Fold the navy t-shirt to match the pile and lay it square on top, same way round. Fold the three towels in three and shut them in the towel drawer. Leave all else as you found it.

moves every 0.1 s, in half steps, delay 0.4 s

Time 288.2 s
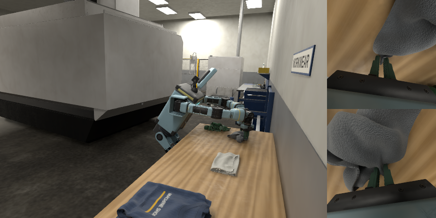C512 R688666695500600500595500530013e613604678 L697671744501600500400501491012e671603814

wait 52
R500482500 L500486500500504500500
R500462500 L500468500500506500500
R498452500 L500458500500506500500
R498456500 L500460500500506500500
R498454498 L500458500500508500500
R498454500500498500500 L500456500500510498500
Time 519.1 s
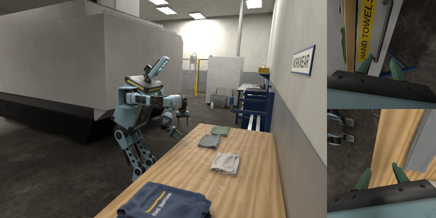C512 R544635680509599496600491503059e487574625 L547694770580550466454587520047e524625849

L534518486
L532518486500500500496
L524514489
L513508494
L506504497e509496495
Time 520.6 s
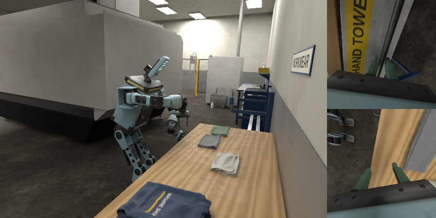C512 R544635680509599496600491503059e487574625 L565703762580550465454587520014e529628840

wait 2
L494502503
L489502507
L481502510
L476502511
L472502513
L470504512
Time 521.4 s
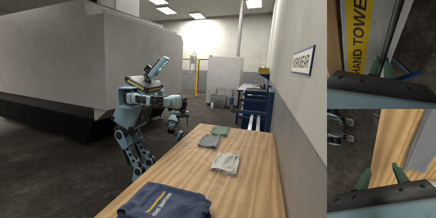C512 R544636680509600496600491503059e487574625 L565703762580549465455587520013e529628840

L468504514
L464504516
L460504517
L457504519
L453504518
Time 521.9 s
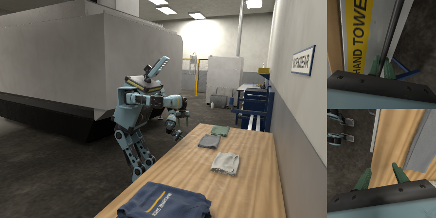C512 R544636680509600496600491503059e487574625 L560703765580549465455587520013e527629842

L451504520e489502509
L449506520
L447506519
L443506521
L439506522
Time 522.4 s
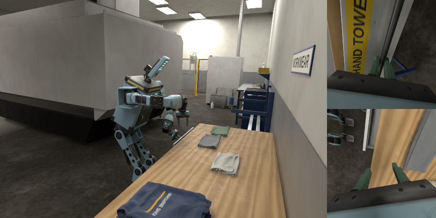C512 R544636680509600496600491503059e487574625 L550702769580549465455587520013e523629846

L434506524
L437508522
L456508513
L477508503
hold
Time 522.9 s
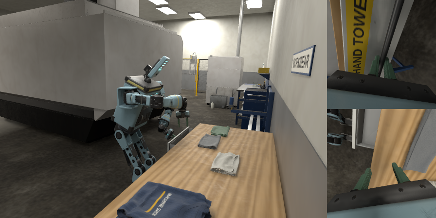C512 R544636680509600496600491503059e487574625 L538702775580549465456587520013e519630849

hold
L481506504500500502500
L472506511502502502500e498502502
L468506516504502502500
L469506518
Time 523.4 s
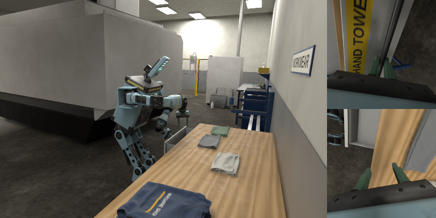C512 R544636680509600496600491503059e487574625 L532702778580549465456587520013e516630851

L469506520504502501500
L467506524
L464506526
L464508528
L464508530
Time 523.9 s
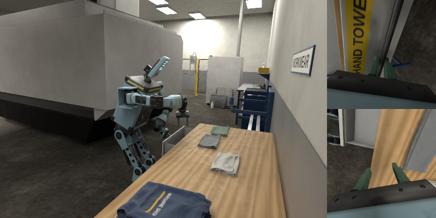C512 R544635680509599496600491503059e487574625 L526702780580549465456587521013e515631852

L464508532
L462508531504502502500
L462508531e489498507
L459508533e489500505
L457508533
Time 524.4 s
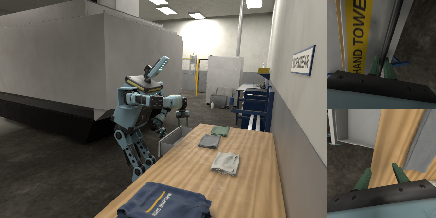C512 R544636679509600496600491503059e487574625 L518702784580549465456587521013e511631854

L455508533
L452510532
L450510532
L452510530
L469510522
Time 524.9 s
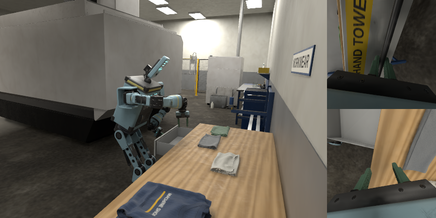C512 R544636679509600496600491503059e487574625 L507702789580549464456587521013e507632855

L486510514
hold
hold
L499510508504500502510
L499510508504500502507
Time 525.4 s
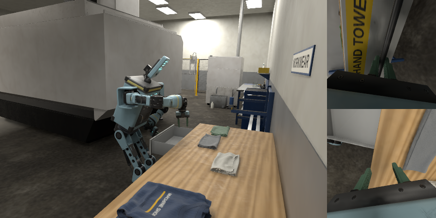C512 R544636680509600496600491503059e487574625 L497702794580548464456587521013e501634856

hold
hold
L500502502502500500520
hold
hold
hold
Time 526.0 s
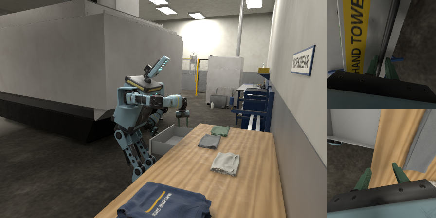C512 R544635680509599496600491503059e487574625 L497702795580549465456587522021e501634856

L494498503
L481492510
L470484516500500500504e493498505
L465478522
L471468520498500498500
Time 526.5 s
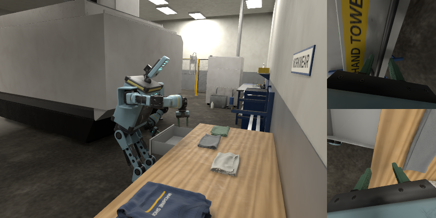C512 R544635680509599496600491503059e487574625 L497703795580550465456587523041e501634856

L480458516493498491500
L488450515492498485503e477484521
L494442517492498485500e472474533
L496436518492500485500e478468533
L500432514490500485500e482466530
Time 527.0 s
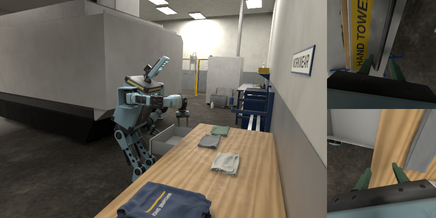C512 R544635680509599496600491503059e487574625 L490697799580549465456587522045e499632858

L511432511490498483503e490466527
L521434511492500483500
L535434509494500483500
L550434506492500483500
L544450504494500487500
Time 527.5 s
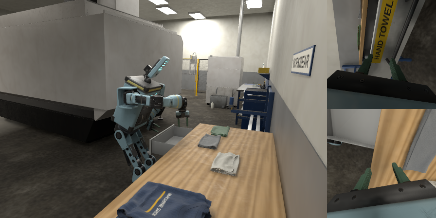C512 R544635680509599496600491503059e487574625 L489681803586535462468594514048e493625866

L520476501
L504494501500500498503
L500500500
hold
hold
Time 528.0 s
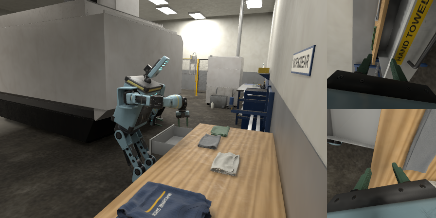C512 R544635680509599496600491503059e487574625 L499664804590520461482598508051e498615871

hold
hold
hold
R502500496500508500500 L541500495
R505502493502516500500 L582498490500500502500
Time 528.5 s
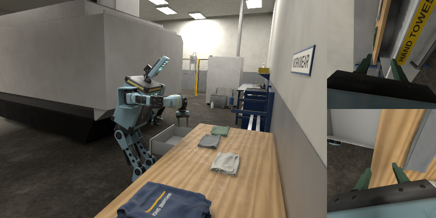C512 R544635680509599496600491503059e487574625 L499663804590519461483598508054e498615871

R509504491502520498500 L597496486
R509504489502520498500 L593494486502500502503
R507502489502520498500 L589494483
R507502489502520500503 L585494481
R511504489502520500500 L582492474500500502500
R513504490502520498500 L578492472501500504500
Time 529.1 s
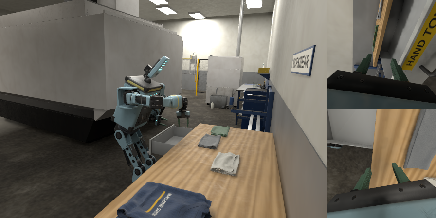C512 R545636678509600496599491493059e487575625 L513663803590520461482598508054e504609872

R514504488500520498500 L575494469503500508500
R512504487500518500500 L573494465502500514503
R514506488502518500500 L571494465504500517500e527484491
R518508484502518498500 L571492465504498517500
R520508482502518498500 L569492463504498517500
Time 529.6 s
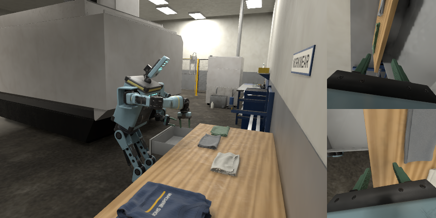C512 R548637675509600496596490474062e487576625 L536662796590522461480598509057e510602872

R520506484502518498500 L565490462504500517500
R520506484500518500500e503498504 L563490462504500517500
R518508484500518500500e505498507 L563490462502498516500
R518508484502518498500e503502504 L559490461502498516500
R518508484502518498503 L555490461504498519500
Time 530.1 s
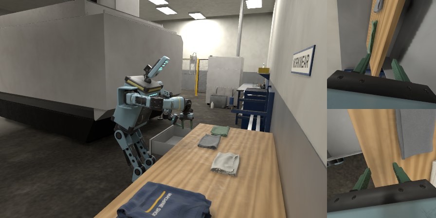C512 R552638671509600496590490457062e487577625 L556660786586535463466594511060e517599870

R518508486500516500500 L550492458503494523500
R518506488500514500500 L546492455501490524503
R516508488502512498500 L542492453499490526500
R516508486502512498500 L537490448498490528500
R516506486500514498500 L533488446500490528500
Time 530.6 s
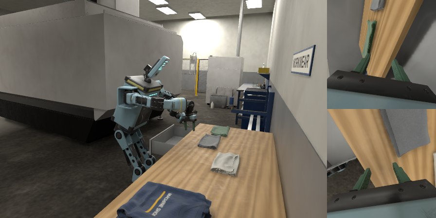C512 R557640667509600496581490442063e489578627 L573658776580549465452587513060e524601865

R516506488500514500500 L529488445499488526500
R516506488502512500500 L525490445499488526500e549508434
R515508490502512498500 L524490443500490528500
R515508490500514498500 L524492443500490528500
R515508490500514500500 L521494444499490526500
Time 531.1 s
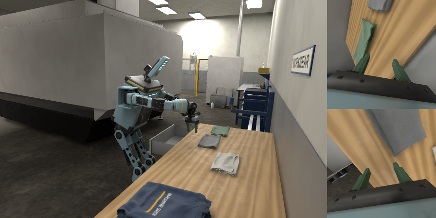C512 R562642664509599496573490432065e490580628 L584655762569567472432573508063e536607852

R513508490500512500500 L519496446499490526500
R513508490500512498500 L517498448499488526500
R513510490502512498500 L516500452501486524500
R515510490502512498500 L518502456503484523500
R515512490500514500500 L518502456503482521500
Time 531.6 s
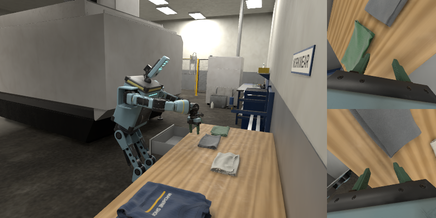C512 R566644660509600496563491423065e492581631 L591653747553582479416554499063e547609833

R513512490500514500500 L516502456503482521500
R513514492500512498500 L514504457503484521500
R513514490502512498500 L512504457503484521503
R513514492502514500500 L510506457503482521500
R513514492500514500500 L509506459503482521500
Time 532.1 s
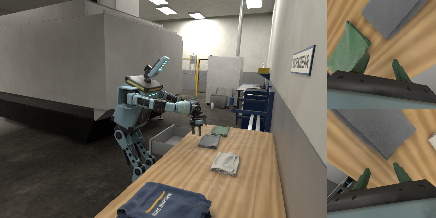C512 R570647658509600496554492416065e494583633 L597653733535593486407534487063e554609813

R513516494500512498500 L509508461503484521500
R511516491500512498500 L507508465502484518500
R507510495 L501506476500490512500
R502504500500502500500
hold
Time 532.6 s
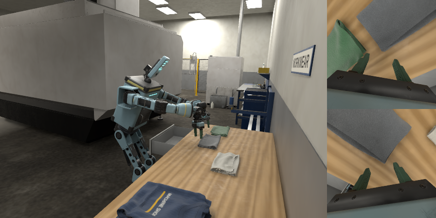C512 R574651655509600496543493410065e496586636 L600654722518598494405515472066e555607792

hold
hold
hold
R507514495504500499500 L504516499496498501500
R513530492510502497503e503514508 L509530495493498505500
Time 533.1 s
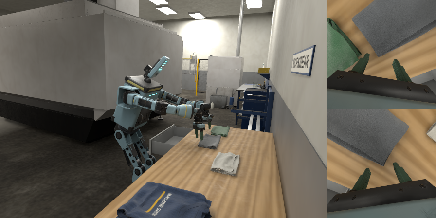C512 R575653654509599496537493408065e496587638 L601655717509600496407507465066e555604782

R513536494512502498500 L509536493491498507500
R509532495510502497500 L507532493491498507500
R504530499 L502532498494500503500
R500530502 L500528500
R500528502 L502528502500500500500
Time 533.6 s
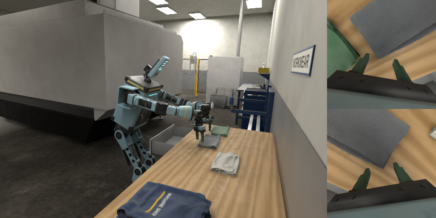C512 R577657653510599501537497407068e497589639 L603660716507600493407503464066e554606782

R500526500 L500528500
R500524498 L498526498
R500522500 L500522500
R500518500500500500500 L500514500
hold
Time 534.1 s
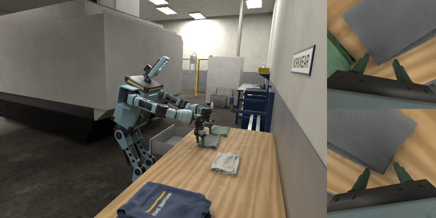C512 R578666653511599504536500407068e497594641 L603668716504599489407500463066e552609781

R500504500
hold
R500502500500500500494 L500506502500500502494
R502502500
R506500499 L502504500
hold
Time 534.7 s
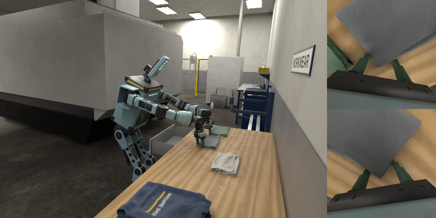C512 R578669653511599505536500407068e497596642 L603671715505599489407500463066e551610780

hold
hold
R502502500498500500490 L498504500500500500493
R502502500498500500490
hold
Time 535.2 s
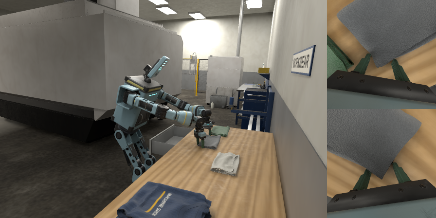C512 R579669653511599505536501407062e498596643 L603671716505599489407500463060e552610780

R500502498500500500503
R500502498500500500495 L500504502502500502493
hold
L500504500500500502500
hold
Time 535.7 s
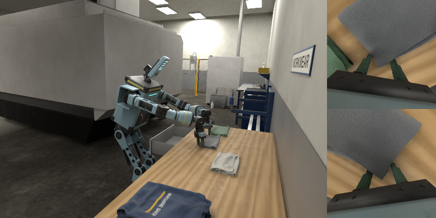C512 R579669653512599504536500407053e498596643 L603671715505599489407501463054e552610780

hold
hold
R500502498500500502493 L500504500500500502493
hold
hold
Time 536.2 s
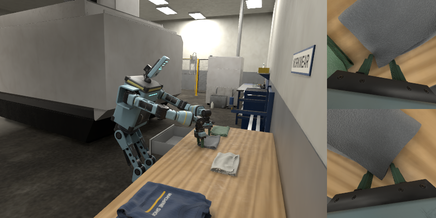C512 R579669653512599504536500407048e498596643 L603671715505599489407500463047e552610780

L498504502502500500500
R500502500500500500493 L498504502502500500493
L500504502
hold
hold
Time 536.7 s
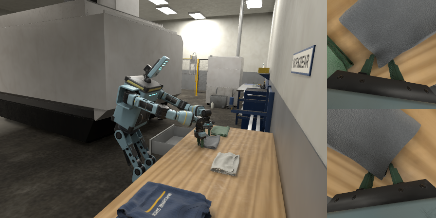C512 R579669653511599505536500407041e498596644 L603671715505599488407500463040e552610780

R502502498498500500493 L500504502500500502493
hold
hold
hold
R500500500500500500493 L502504502502500500493
hold
